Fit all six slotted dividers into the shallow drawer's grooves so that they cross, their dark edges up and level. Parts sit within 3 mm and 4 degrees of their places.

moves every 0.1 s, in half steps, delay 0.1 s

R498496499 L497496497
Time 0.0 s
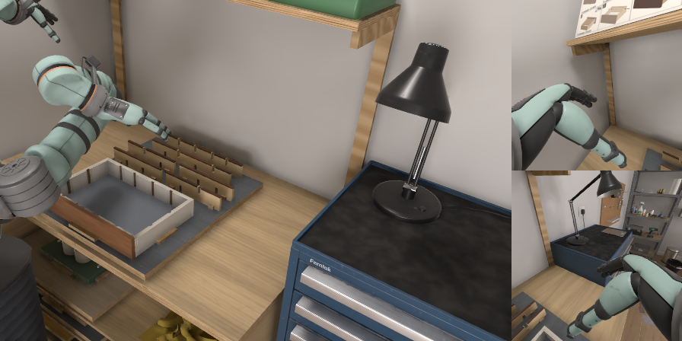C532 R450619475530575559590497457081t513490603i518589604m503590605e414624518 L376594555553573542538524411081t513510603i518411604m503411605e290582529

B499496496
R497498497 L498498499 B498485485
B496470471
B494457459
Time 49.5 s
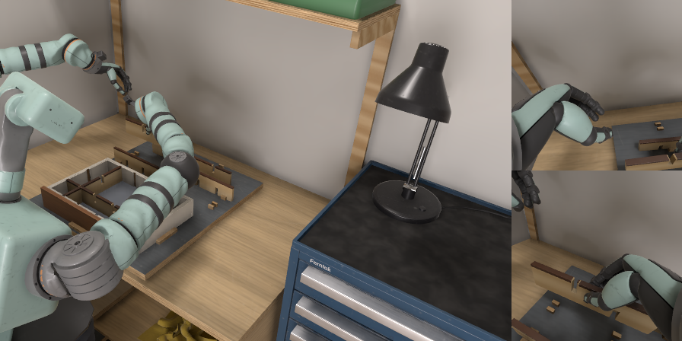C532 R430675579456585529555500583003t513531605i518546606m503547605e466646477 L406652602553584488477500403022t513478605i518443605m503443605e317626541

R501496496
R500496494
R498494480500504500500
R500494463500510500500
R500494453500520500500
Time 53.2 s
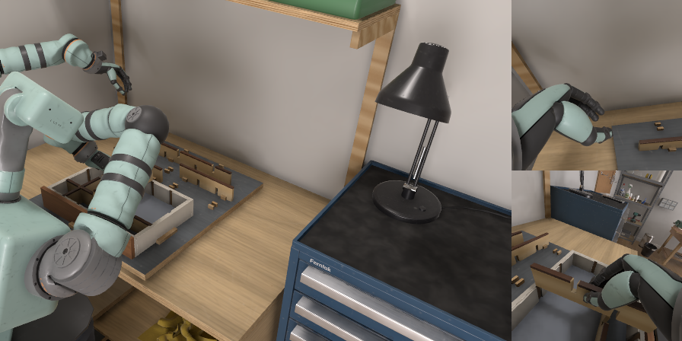C532 R426678511530587539581498442003t513531605i518546606m504547605e450616471 L406653602553584488477500403022t513478605i518443605m503443605e317626541

hold
hold
R501504496503500500500
R501512493507502498500
R501514496
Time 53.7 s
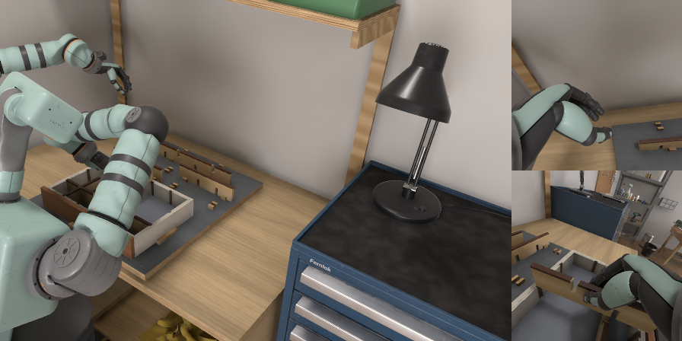C532 R426679511530587539581499442003t513531605i518546606m504547605e450617472 L406652602553584488477500403022t513478605i518443605m503443605e317626541

R500512497
R501510498501500498500
R501506498
R500504497504500498500
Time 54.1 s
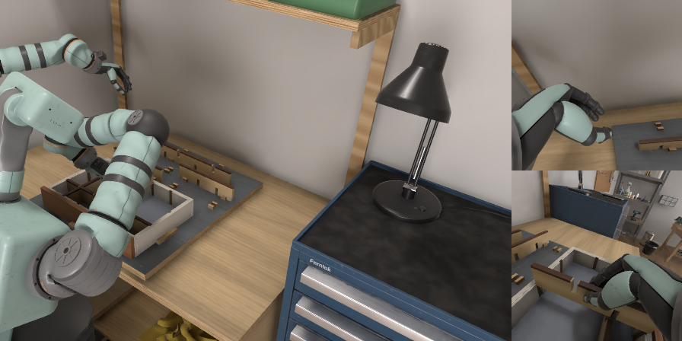C532 R426682511531586541581499441003t513531605i518546606m504547605e450619473 L406653602553584488477500403022t513478605i518443605m503443605e317626541

R501506496
R501506496e495504503
R500506497501500498500e492498501
hold
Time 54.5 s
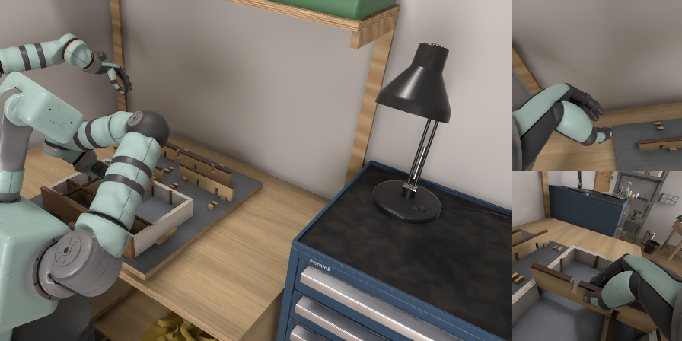C532 R426684511532585543581499441003t513531605i518546606m504547605e450620474 L406653602553584488477500403022t513478605i518443605m503443605e317626541

hold
hold
R500504494503500500500t503518493i498487494
R500510494505500497500t504521491i498485493m500494497
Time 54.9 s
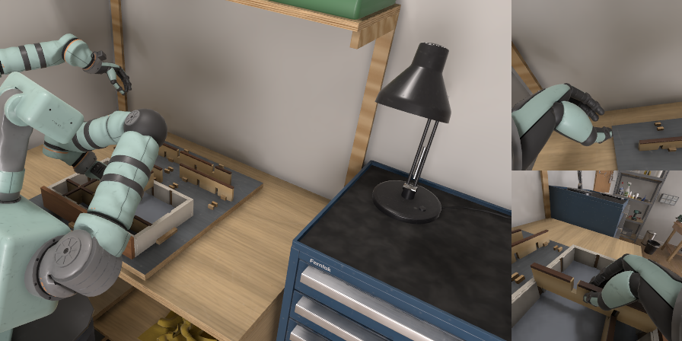C532 R426685511533584543581499441003t513531605i518546606m504547605e449620474 L406652602553584488477500403022t513478605i518443605m503443605e317626541

R500512494
R500514494
R498514496t503521491
R498514496
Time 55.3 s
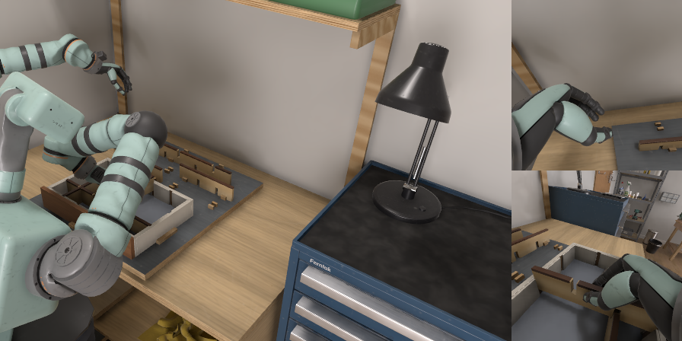C532 R426688511534583545581499441003t514531605i514546606m504547605e449622475 L407653602553584488477500403022t513478605i518443605m503443605e317626541

R498516496
R498518496
R500516497
R500514497t502521491m500494498
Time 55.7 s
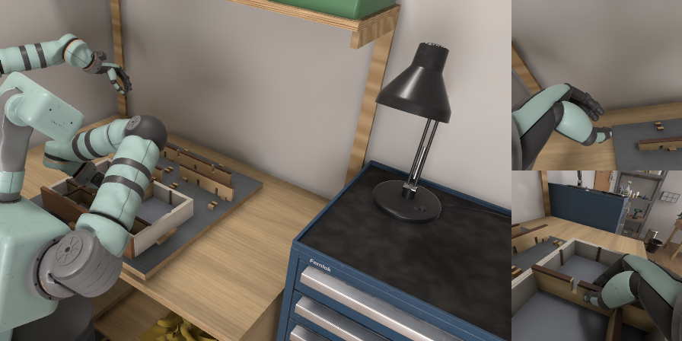C532 R426692511534583545581499441003t514531605i514546606m504547605e448625476 L406653602553584488477500403022t513478605i518443605m503443605e317626541

R500510497
R500506497t501516494i503487495m500496498
Rt501505499i501496499m500498499
Rt500499500i499500500m500500499
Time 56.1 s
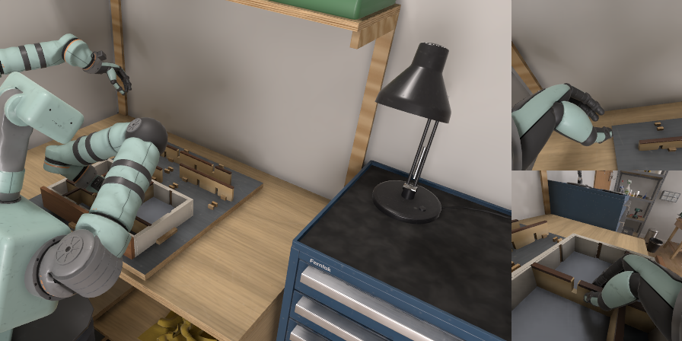C532 R426694510534583545581499441003t513531605i515546606m504547605e448627477 L406652602553584488477501403022t513478605i518443605m503443605e317626541

Rt500499500i498501500m500501500
Rt500499500i499502500m500502500
Rt500498500i499503500m500503500
Rt500495499i498508499m500506500
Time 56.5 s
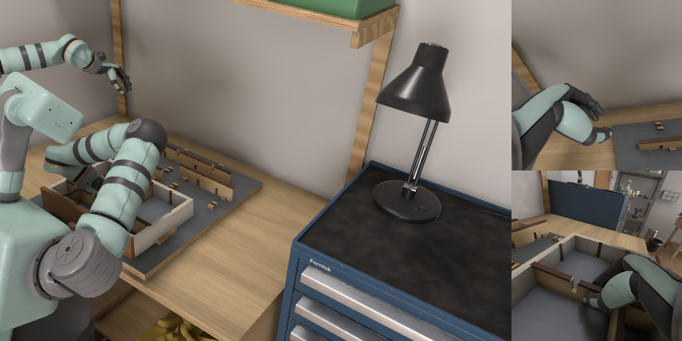C532 R426695511534583545581499441007t513529605i515547606m504548605e448627477 L406653602553584488477500403022t513478605i518443605m503443605e317626541

Rt500493499i500510499m500507500
Ri502507499
Rt499497500i502503500
Ri502501500
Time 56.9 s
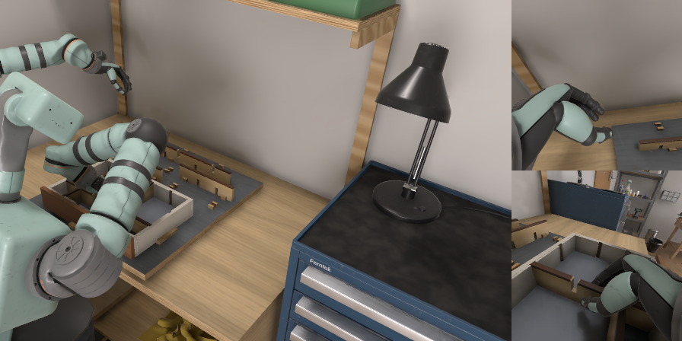C532 R426695511534583545581499441021t513523604i514556605m504556605e448627477 L406652602553584488477500403022t513478605i518443605m503443605e317626541

Ri502500500
hold
hold
R501476496
R501452498
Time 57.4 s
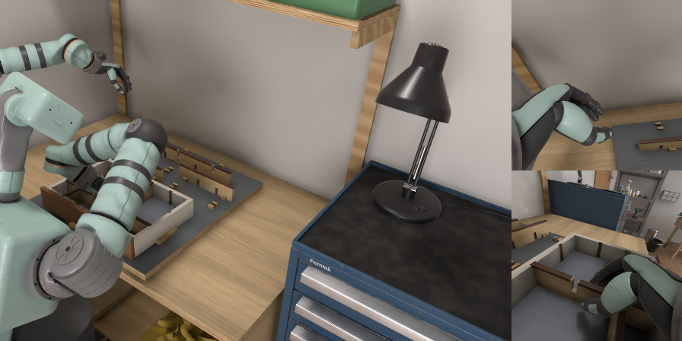C532 R426694511534583545581499441022t513522604i517557605m504556605e448627477 L406653602553584488477500403022t513478605i518443605m503443605e317626541

R508434509502492501500
R516430521500482500500
R524448533500474500500e528474476
R528472542500466500500
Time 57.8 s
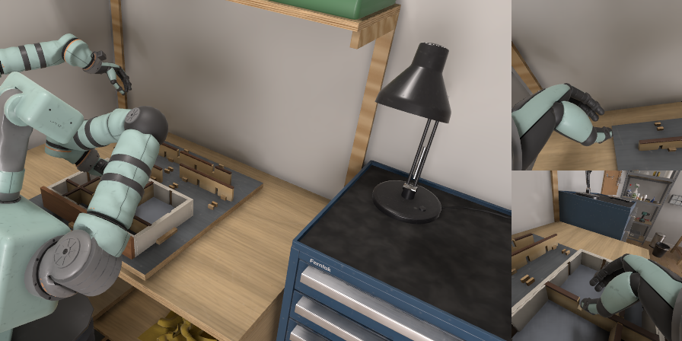C532 R428681514529583548586499448022t513522604i517557605m504556605e450617472 L406652602553584488477501403022t513478605i518443605m503443605e317626541

R531488544500464500500
R531494544500464500500
R531496544500462500500
R530496546503462500500
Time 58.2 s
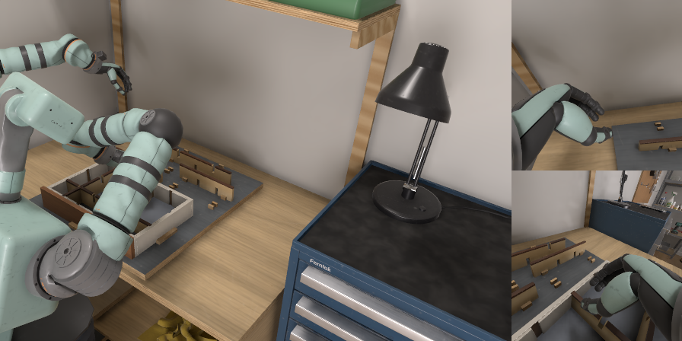C532 R434679525515583553596499473022t513522604i517557605m504556605e458616468 L407653602553584488477500403022t513478605i518443605m503443605e317626541

R530496546503464500500
R531496544500464500500
R530498546499462502500
R530498546502462501500
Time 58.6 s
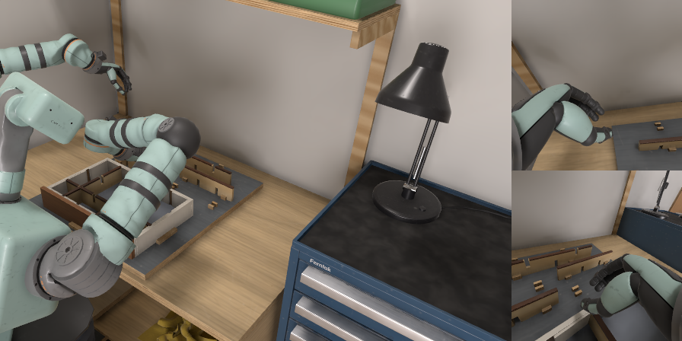C532 R440679535500584555600499501022t513522604i517557605m504556605e467619465 L406652602553584488477500403022t513478605i518443605m503443605e317626541

R530498546502464501500
R531498547500464500500
R531498547500462500500
R530498546502462501500
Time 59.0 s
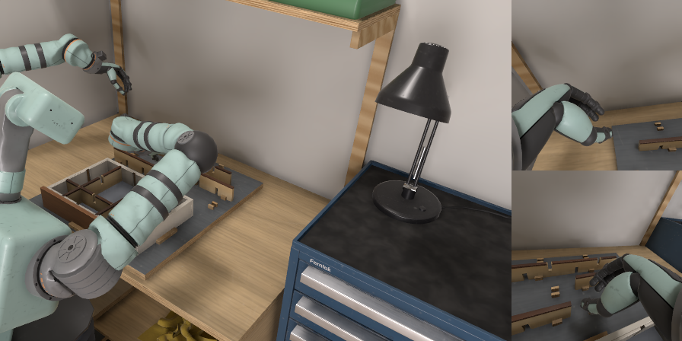C532 R446679546485584552596500528022t513522604i517557605m504556605e477625462 L406652602553584488477500403022t513478605i518443605m503443605e317626541

R530496546502464501500
R531496547500464500500
R530498548500462500500
R530498548502462501500
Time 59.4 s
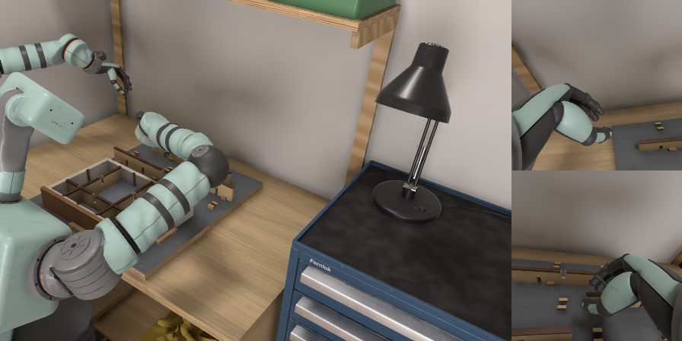C532 R452679557471584545584500554022t513522604i517557605m504556605e483632461 L406652602553584488477501403022t513478605i518443605m503443605e317626541

R530500548502464501500
R528504547502464501500
R527510546502466501500
R527514543502470501500
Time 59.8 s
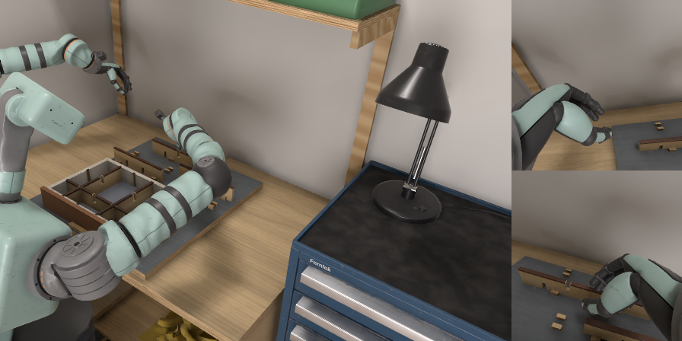C532 R458680568460585535566500575022t513522604i517557605m504556605e485640462 L406652602553584488477501403022t513478605i518443605m503443605e317626541

R523520538503480500500
R518524528503488500500
R510516513
hold
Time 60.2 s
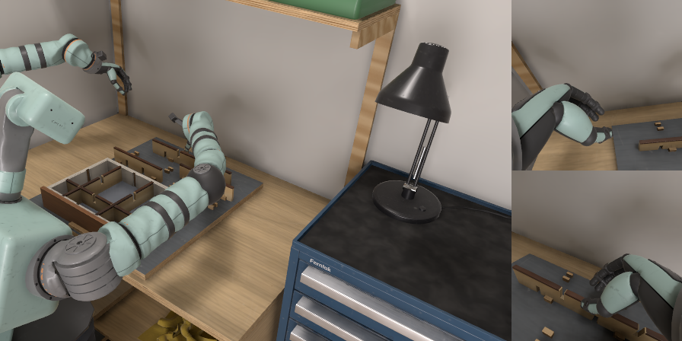C532 R463685575455584530555500584022t513522604i517557605m504556605e482648468 L406653602553584488477500403022t513478605i518443605m503443605e317626541

R500498497
hold
hold
R493514499
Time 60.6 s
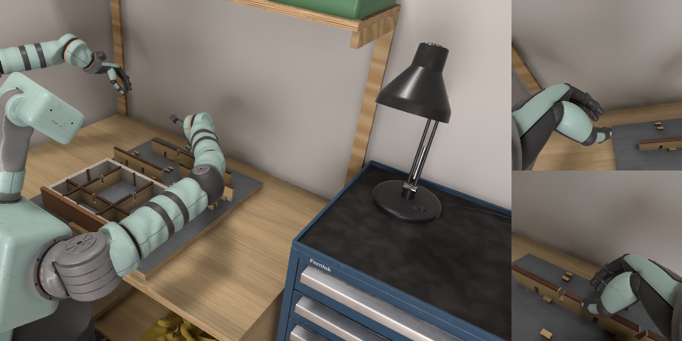C532 R463685576455584530555499583022t513522604i517557605m504556605e481649468 L406652602553584488477501403022t513478605i518443605m503443605e317626541

R487530503
R486534504499500502500
R489530504
R490526502
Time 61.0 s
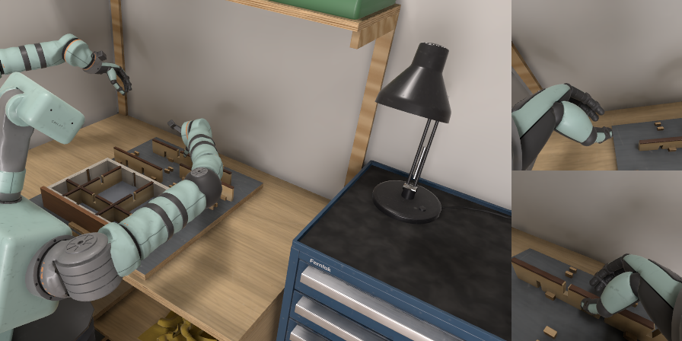C532 R461692577455584529555500583022t513522604i517557605m504556605e480652470 L406653602553584488477500403022t513478605i518443605m503443605e317626541

R493518499
R495508496
hold
hold
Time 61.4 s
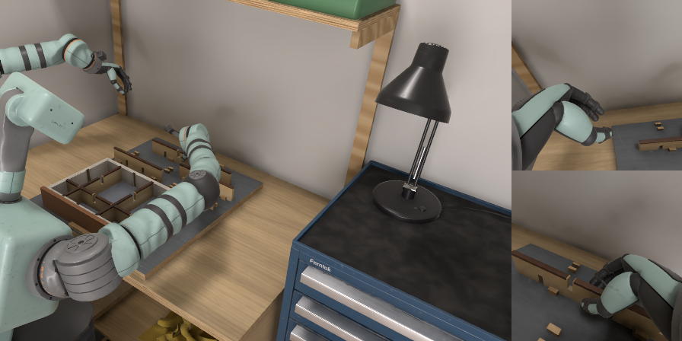C532 R460696578455584530555500583022t513522604i517557605m504556605e479655471 L406652602553584488477500403022t513478605i518443605m503443605e317626541

Rt500503500i500499500m500498500
Rt500505500i500496500m500496500
Rm500496500
Rt500504500i500496500m500495500
Rt500504500i500496500m500495500
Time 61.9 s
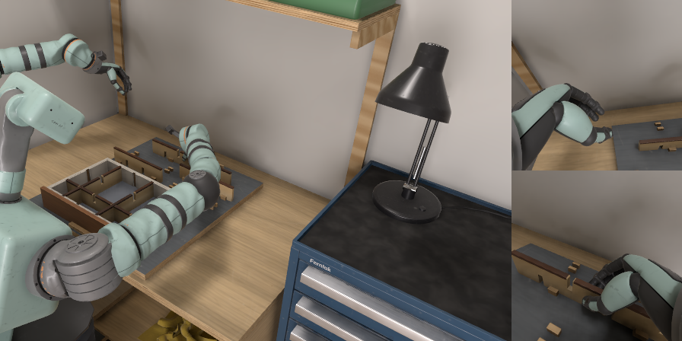C532 R460696578455584530555500583015t513526604i517553605m504553605e479655471 L406653602553584488477500403022t513478605i518443605m503443605e317626541

Rt500504500i500496500m500495500
Rt500504500i500496500m500495500
Rt500504500i500496500m500495500
Rt500499500i500496500m499500500
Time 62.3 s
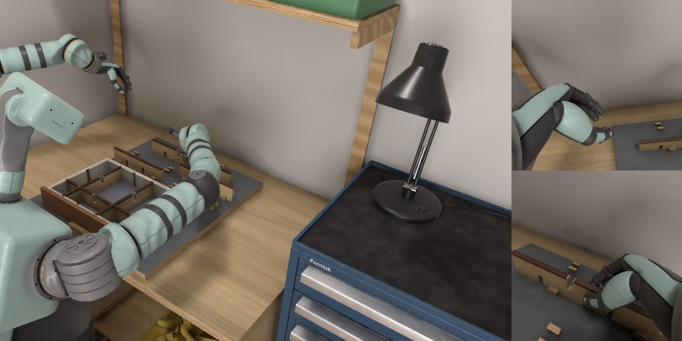C532 R460696578455584530555500583006t513529605i517549605m504548606e479655471 L406652602553584488477500403022t513478605i518443605m503443605e317626541

Ri500496500m500501499
Rt500505499i500499500m500497499
Rt501511497i500497499m500495499
Rt501516495i500494497m500494498
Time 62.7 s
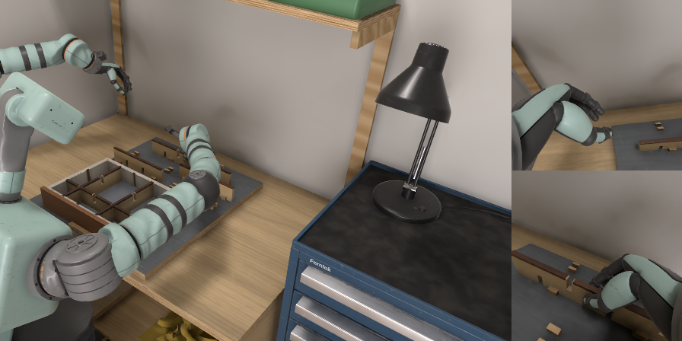C532 R460696578455584530555500583005t513529605i517547606m503547605e479655471 L406653602553584488477500403022t513478605i518443605m503443605e317626541

Rt501516494i500492496m500494497
Rt501515495m501493497
R498488496
R498478496i499492497
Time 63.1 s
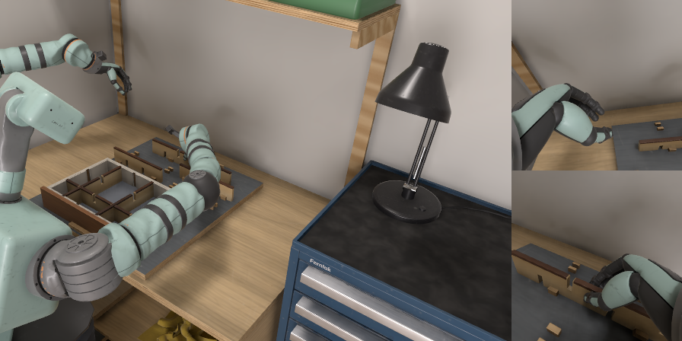C532 R460696578455584529555500583003t513531605i518547605m503547606e479655471 L406653602553584488477500403022t513478605i518443605m503443605e317626541

R501464496
R501450496
R500436494
R500428494
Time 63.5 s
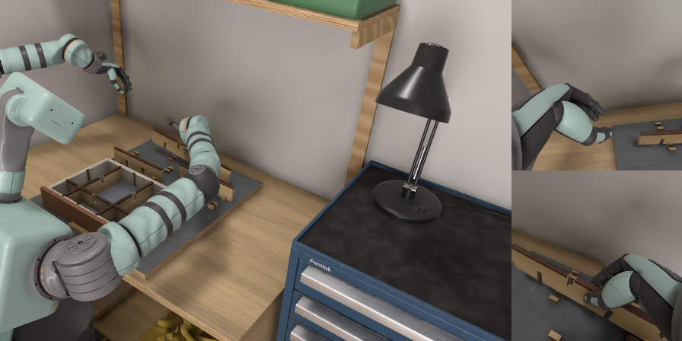C532 R460687578455584530555500583003t513531605i518547605m504547606e478651471 L406652602553584488477500403022t513478605i518443605m503443605e317626541

R501434496
R501446496
R498466496
hold
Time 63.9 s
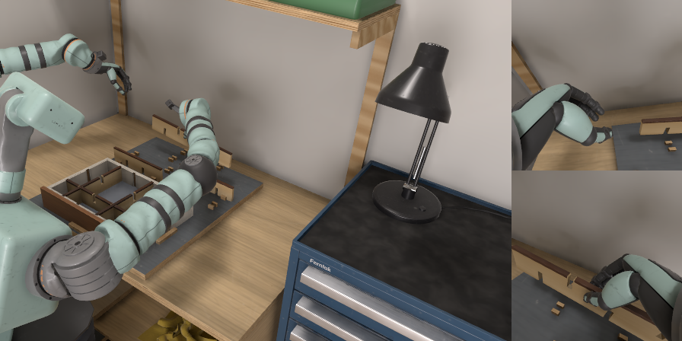C532 R460675578455584530555500583003t513531605i517547605m504547606e477644471 L406652602553584488477500403022t513478605i518443605m503443605e317626541

R501496496
hold
R498496493
R488494480
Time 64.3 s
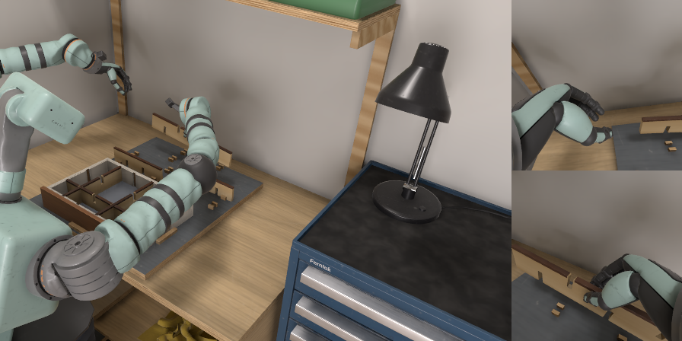C532 R460675578455584529555500583003t513531605i517547605m504547606e477644471 L406653602553584488477500403022t513478605i518443605m503443605e317626541

R478492464501500498500
R467492446500500497500
R458494431t501514495m500492496
R452494420498498496500
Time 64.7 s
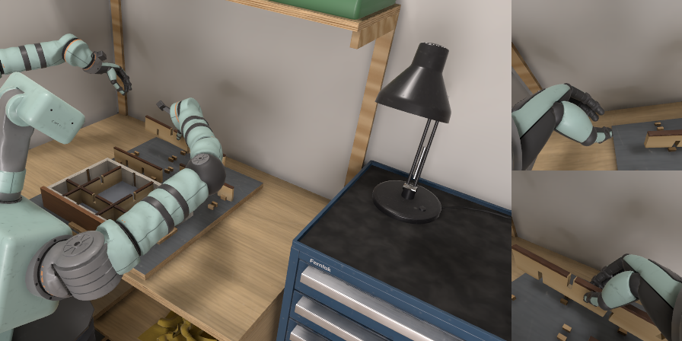C532 R454674570456585530555499583003t513531605i517547605m504547606e482640466 L406652602553584488477500403022t513478605i518443605m503443605e317626541

R446494415498498496500
R443496413498498496500e524482465
R444496411498498496500
R444496411498498496500
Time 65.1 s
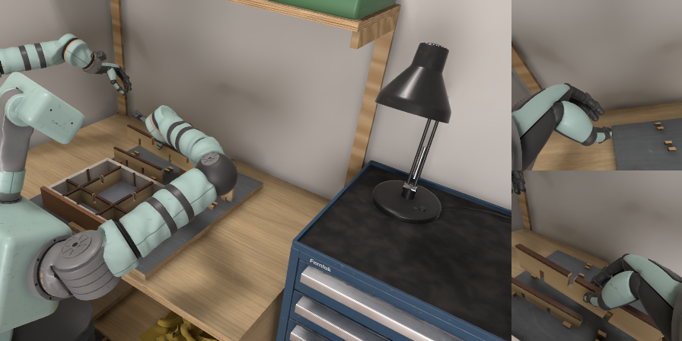C532 R442674552459586530555497584003t513531605i517547605m503546606e488634457 L406652602553584488477500403022t513478605i518443605m503443605e317626541

R443496413497498497500 L500496497500500500500
R444498414497498497500
R446498415497500495500
R452504426
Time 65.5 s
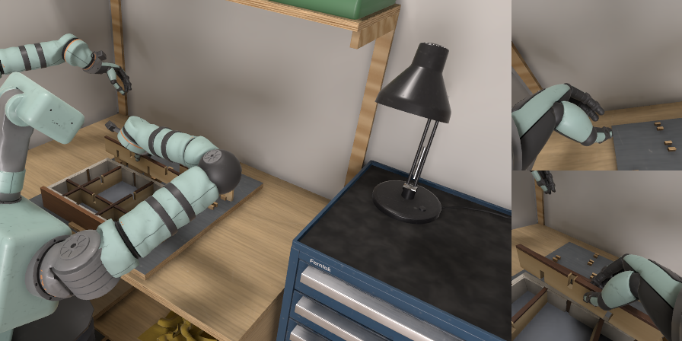C532 R430674533461587529554497584003t513531605i517547605m503546606e490629451 L406653602553584488477500403022t513478605i518443605m503443605e317626541

R461512441497498497500
R472516458
R483518473
R493510486 L501496496
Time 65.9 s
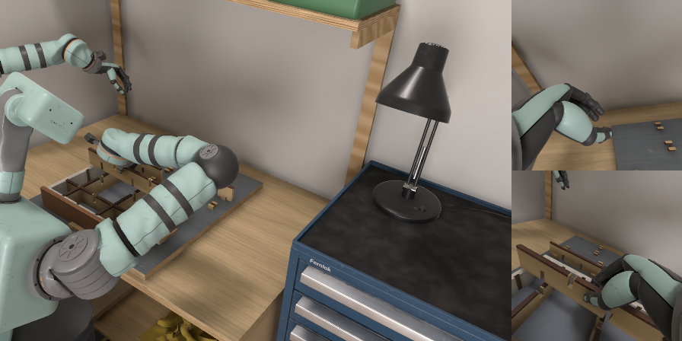C532 R423677522462588528554496584003t514531605i517547605m503546606e488625451 L406652602553584488477500403022t513478605i518443605m503443605e317626541

R498500493
hold
hold
R501498498503496500500
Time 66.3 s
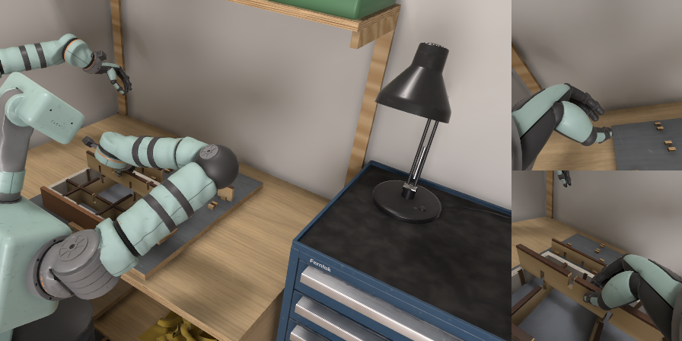C532 R422678521462589527554497584003t514531605i517547605m503546606e488626451 L406652602553584488477500403022t513478605i518443605m503443605e317626541

R501498498503494500500
R501496498503492500500
R500496497504494498500t499514495m500492496
R500496497501496498500
